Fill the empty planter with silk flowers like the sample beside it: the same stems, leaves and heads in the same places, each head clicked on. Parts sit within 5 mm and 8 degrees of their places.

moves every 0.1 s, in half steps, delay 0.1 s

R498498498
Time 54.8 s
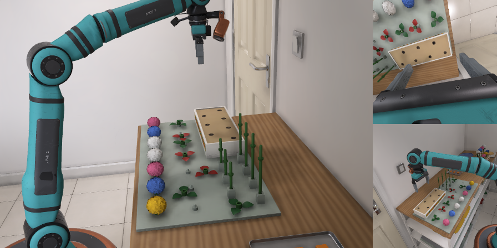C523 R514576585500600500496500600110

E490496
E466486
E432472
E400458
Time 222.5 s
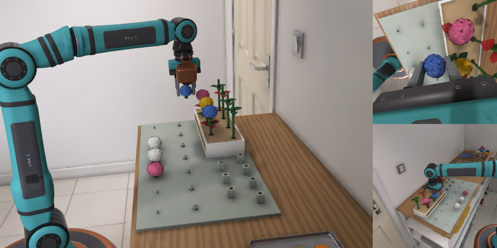C523 R504602571500600500599500510045

R609448515
R609452515
R605456515
R589468513
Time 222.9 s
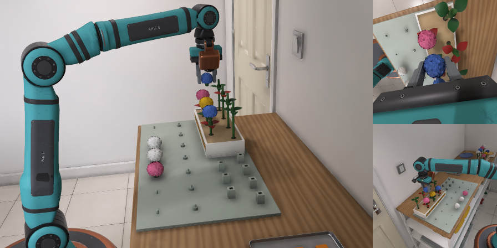C523 R524593574500600500599500510044

R569478509500500500500
R540488504
hold
hold
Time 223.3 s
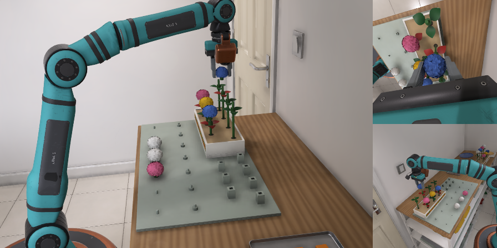C523 R533591576500600500599500510046

hold
hold
R498498500500500500497
hold
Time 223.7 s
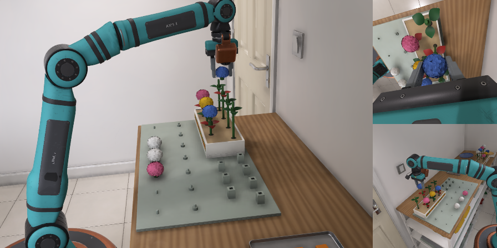C523 R533591576500600500599500510050

R498502496500500500494
R499510488
R499518486
R499520490
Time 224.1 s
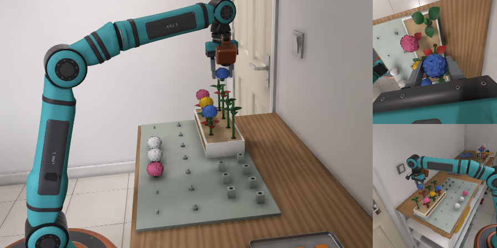C523 R533592575500600500599500510051

R498520496500500498504
R498518498
R498516498
R498516498500500500500
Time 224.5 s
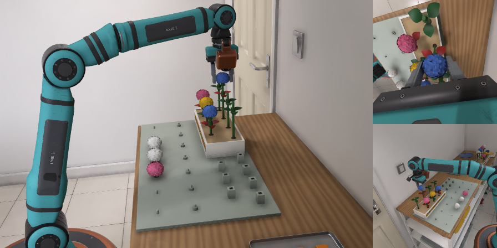C523 R533596575500600500599500510052

R498516498
R498518498
R498516498
hold
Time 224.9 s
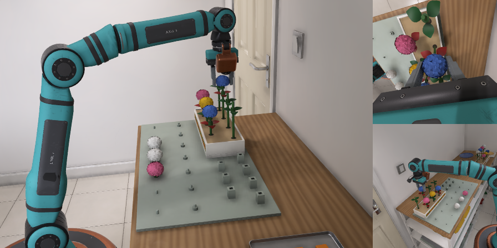C523 R533599574500600500599500510052

R498502498
R498494498
R498488498
hold
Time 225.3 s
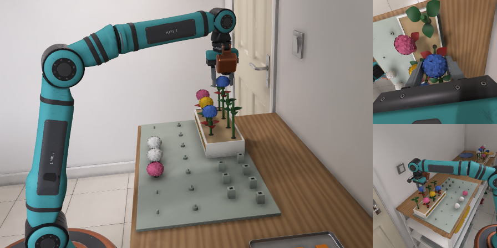C523 R533599575500600500599500510052

hold
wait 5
R498496496
hold
hold
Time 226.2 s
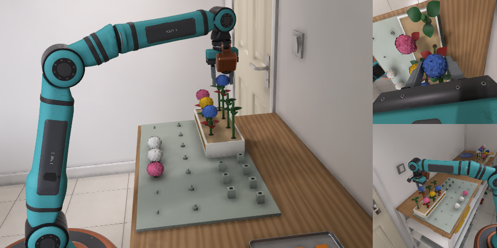C523 R533598574500600500599500510052

hold
R496502498
R496506498
hold
hold
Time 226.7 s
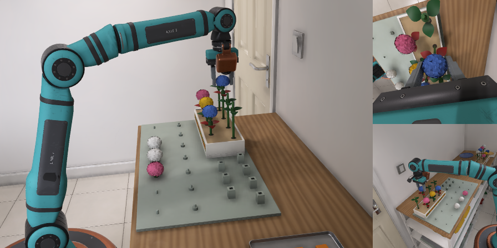C523 R533599574500600500599500510052

R498498498
hold
hold
R498498498500500500520
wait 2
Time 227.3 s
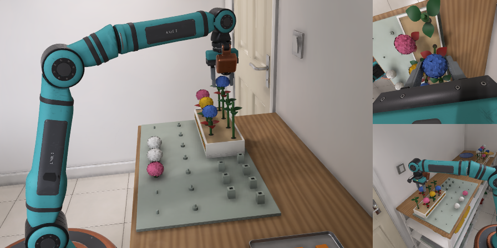C523 R533599574500600500599500510064

hold
R498484498
R498460498
R493436493
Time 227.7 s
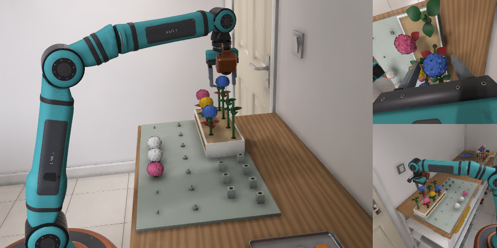C523 R533597574500600500599500510072

R484422484
R461438466
R437476443
R419508427
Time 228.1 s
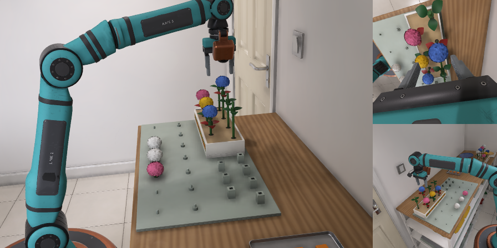C523 R529587571500600500599500510072

R412528421
R412534419
R414536421
R414538421
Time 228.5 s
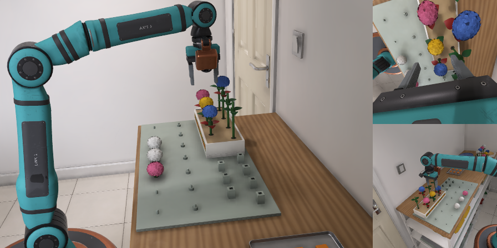C523 R514592557500600500599500510072

R414540421
R413544423
R415546423
R417550425
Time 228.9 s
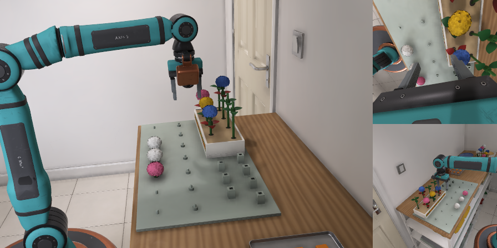C523 R498600542500600500599500510072

R417552425
R419558429
R423562432
R428572436
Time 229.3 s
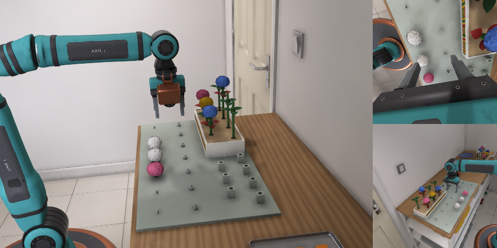C523 R484610529500600500599500510072

R436580441
R448580455
R467572470
R481550486
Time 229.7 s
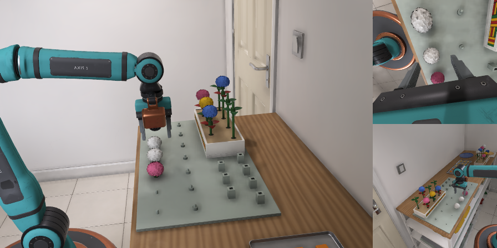C523 R473625519500600500599500510072

R492526495
hold
R498498500
hold
hold
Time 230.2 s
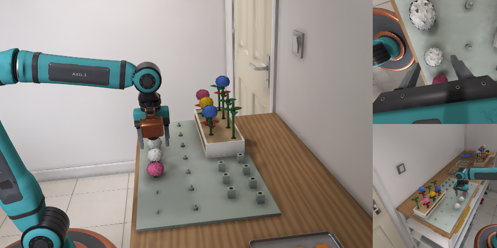C523 R472630518500600500599500510072

hold
hold
R500498502
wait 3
R496514500500500500486
R496528500
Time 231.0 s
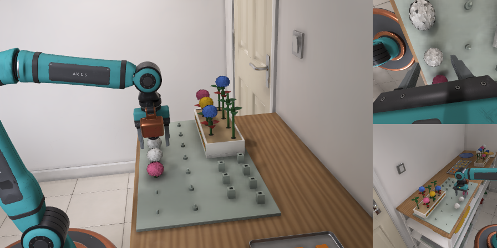C523 R472630518500600500599500510072

R494544497
R494548497
R494542497
R496532500
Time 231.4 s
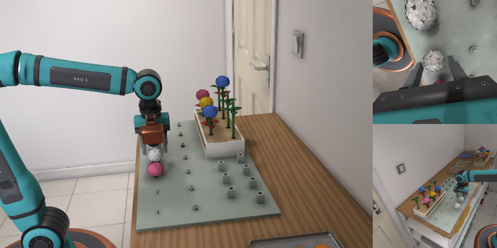C523 R471638518500600500599500510058

R496516500
R498506500
R498500500
hold
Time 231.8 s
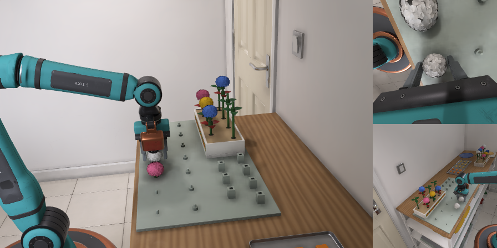C523 R471641518500600500599500510058

hold
R498498500500500500497
hold
R498498500500500500497
hold
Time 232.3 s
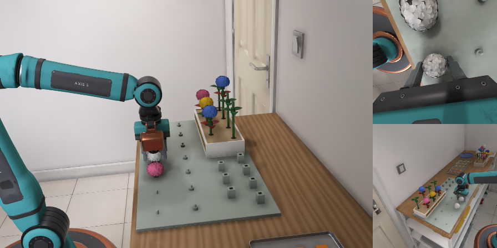C523 R471641518500600500599500510053

R498498500500500500497
hold
R500484500500500500497
R502462500
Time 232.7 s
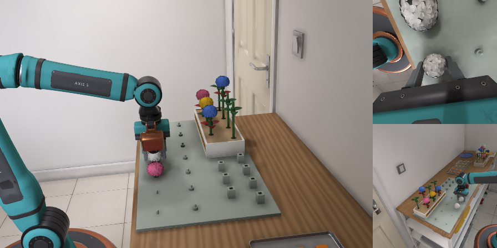C523 R471641518500600500599500510050

R514434503500500500497
R531410507
R553402511500500500497
R569404513
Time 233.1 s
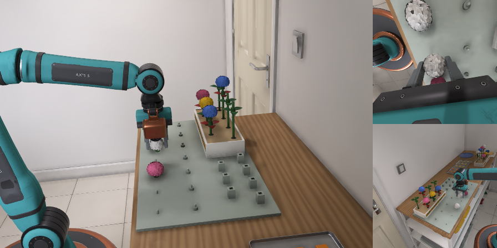C523 R475629519500600500599500510048

R581412516
R589420517500500500497
R595426518
R596430520
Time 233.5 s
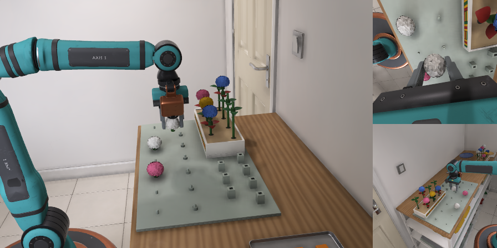C523 R492612522499600499599501510046

R600434520
R602440521502500498497
R604444521
R606446521
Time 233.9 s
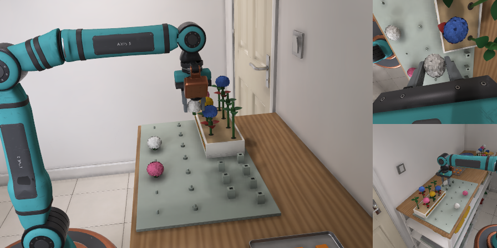C523 R508602525500600500599500510045

R606450521
R608454521
R598462520
R581472516
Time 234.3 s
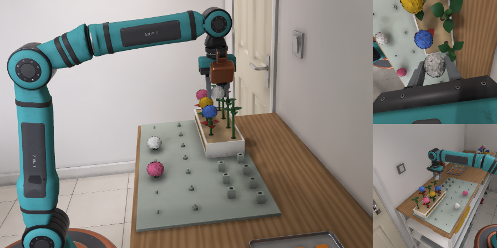C523 R528593529500600500599500510044

R553482511
R526490505
hold
hold
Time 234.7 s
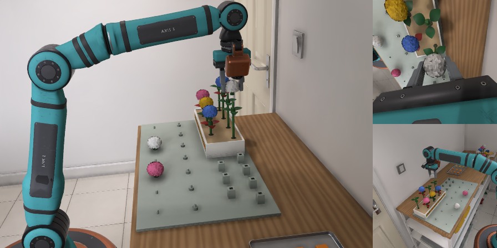C523 R537590531500600500599500510047

hold
R498498500500500500497
R498504496
R499512490500500500494
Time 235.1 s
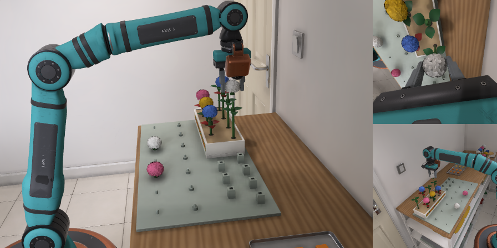C523 R537591531500600500599500510051

R499518488
R499520492500500500504
R498520498
R498518500
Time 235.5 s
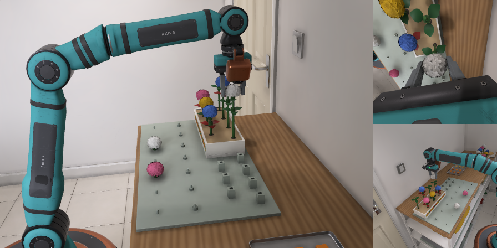C523 R538594529500600500599500510051

R498516500
R498516500
R498516500
R498520500
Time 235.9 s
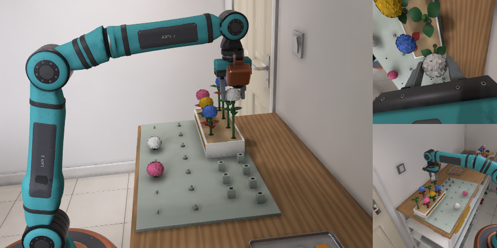C523 R538597529500600500599500510052

R498518500
hold
R498504500
R500494500
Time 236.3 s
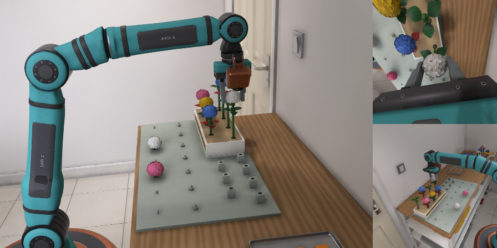C523 R537599529500600500599500510052

R500490500
R498490500
hold
hold
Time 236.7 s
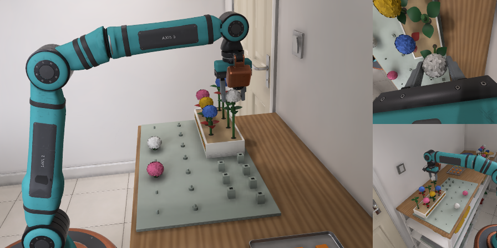C523 R538598529500600500599500510052

hold
R498500500
R498504500
hold
hold
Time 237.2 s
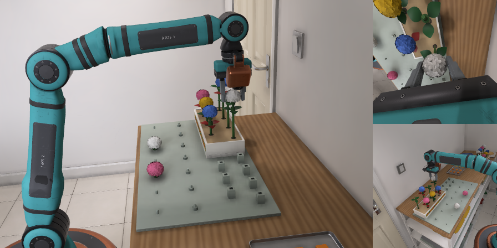C523 R538599529500600500599500510052

R498498498
hold
hold
R498498500
R498498500500500500520
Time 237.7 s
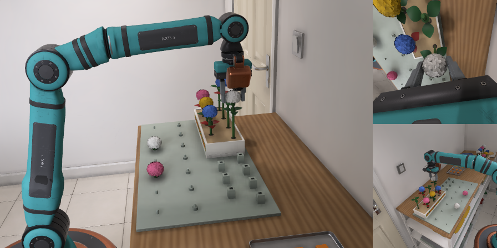C523 R538599529500600500599500510052

hold
hold
hold
R498494500
R498472500
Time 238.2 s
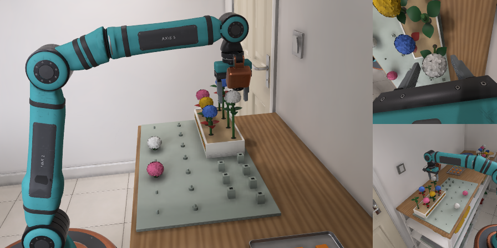C523 R538599529500600500599500510072

R496446500
R485424492
R466422482
R437454465
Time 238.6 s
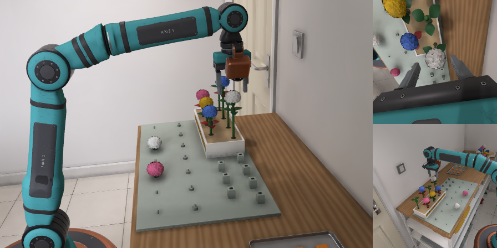C523 R537589529500600500599500510072

R410494453
R397524443
R393536441
R395544443
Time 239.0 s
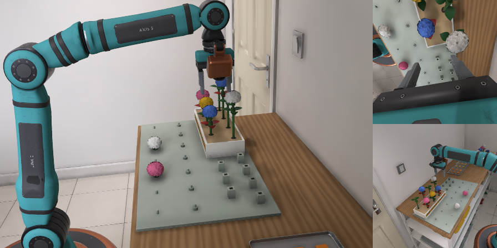C523 R521588520500600500599500510072

R397548443
R397552445
R399554445
R403558448
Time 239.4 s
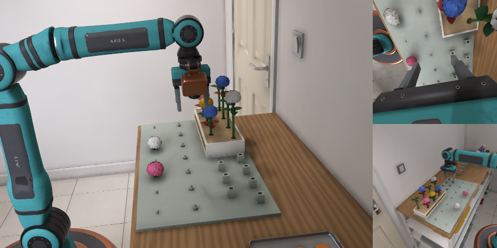C523 R503598510500600501599500510072

R405562448498500500500
R408570452
R412576455
R422586458
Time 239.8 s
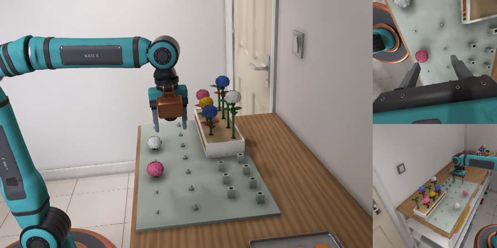C523 R485610501500600500599500510072

R433590465
R454584475
R473568487
R488540495
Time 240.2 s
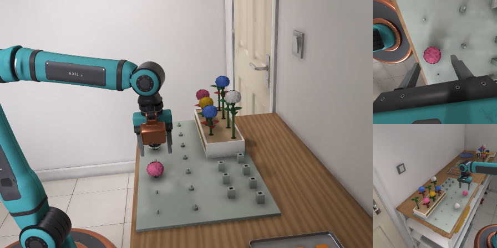C523 R475626495500600500599500510072

R494516497
hold
R498498500
hold
R498500502500500500486
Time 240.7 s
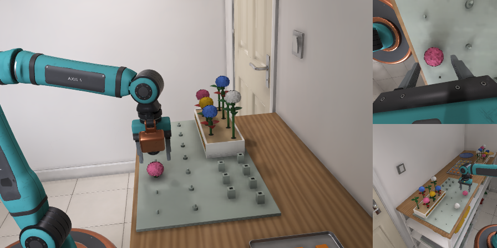C523 R474630494500600500599500510072

R498512500
R496526500
R496542500
R496548500
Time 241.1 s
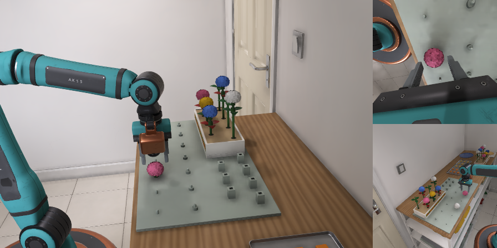C523 R474632494500600500599500510058

R494542499
R496530500
R496516500
hold
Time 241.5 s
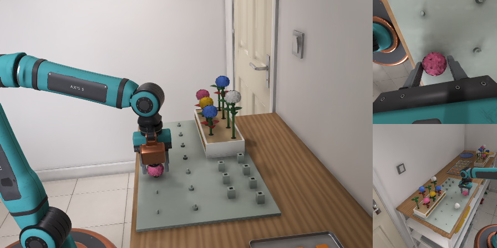C523 R473640494500600500599500510058

hold
hold
R498498502500500500497
hold
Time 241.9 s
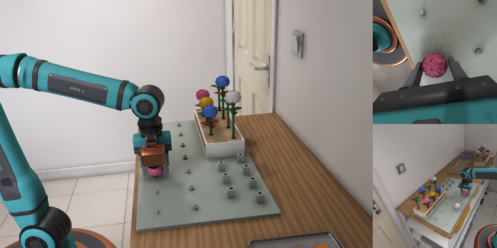C523 R473641494500600500599500510055

R498498500500500500497
hold
R498498500500500500497
hold
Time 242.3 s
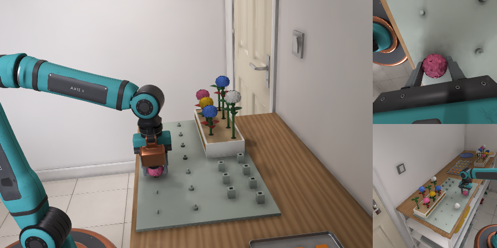C523 R473641494500600500599500510051

R500484502500500500497
R504458504
R515430514500500498497
R529412529
